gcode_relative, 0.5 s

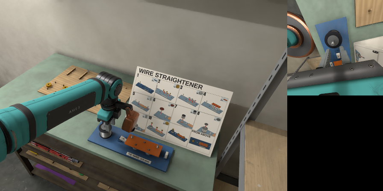R 506 -244 90, 0 1 -100, 93 -37 0, 30. Camera -41 -347 763, 74 -4 -67, 1 -100 7

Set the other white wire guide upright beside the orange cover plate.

G91 G1 X-13.3 Y-37.1 Z-27.7 A5.4 B-2.3 C-0.4 S29.8
